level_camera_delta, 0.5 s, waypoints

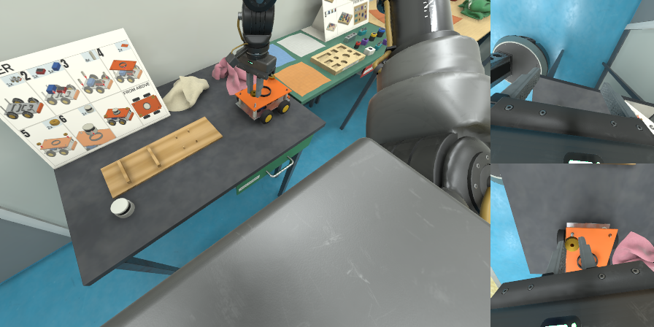R 30 400 539, 0 100 0, -79 0 61, 23. L -558 363 21, 0 100 0, -65 0 76, 110. Base. Head -36 58. Camera 1325, 0 84 54, 100 0 0

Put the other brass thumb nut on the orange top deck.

R506505504500500500477 L500500500 B500500500
